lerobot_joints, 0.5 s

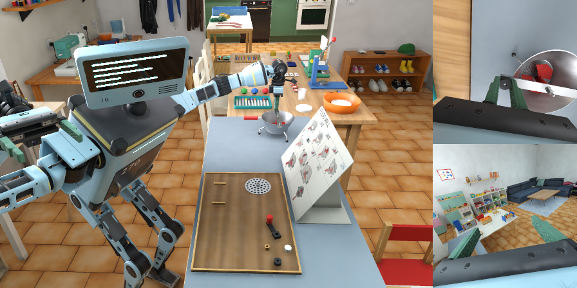R joints 91 93 19 133 84 -91 -139, 340 -418 492, 98 -13 -17, -12 -99 9, 110. L joints 67 87 -13 55 -104 106 -8, 345 779 119, 0 -1 -100, 46 -89 0, 22. Torso joints 303. Base. Camera 941 -700 823, -48 71 -51, 84 54 -3
{"right_j1.pos": 91.3, "right_j2.pos": 92.5, "right_j3.pos": 19.5, "right_j4.pos": 133.5, "right_j5.pos": 84.2, "right_j6.pos": -91.2, "right_j7.pos": -139.4, "right_grip.pos": 100, "left_j1.pos": 67.4, "left_j2.pos": 86.8, "left_j3.pos": -13.0, "left_j4.pos": 55.4, "left_j5.pos": -104.2, "left_j6.pos": 105.8, "left_j7.pos": -7.7, "left_grip.pos": 20, "t1.pos": 303.3, "forward.pos": 0.0, "left.pos": 0.0, "turn_left.pos": 0.0}

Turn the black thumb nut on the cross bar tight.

{"right_j1.pos": 91.2, "right_j2.pos": 92.6, "right_j3.pos": 19.5, "right_j4.pos": 133.5, "right_j5.pos": 84.2, "right_j6.pos": -91.2, "right_j7.pos": -139.4, "right_grip.pos": 100, "left_j1.pos": 67.8, "left_j2.pos": 86.8, "left_j3.pos": -13.5, "left_j4.pos": 55.4, "left_j5.pos": -104.2, "left_j6.pos": 105.7, "left_j7.pos": -22.1, "left_grip.pos": 16, "t1.pos": 303.3, "forward.pos": -0.2, "left.pos": 0.0, "turn_left.pos": 0.0}
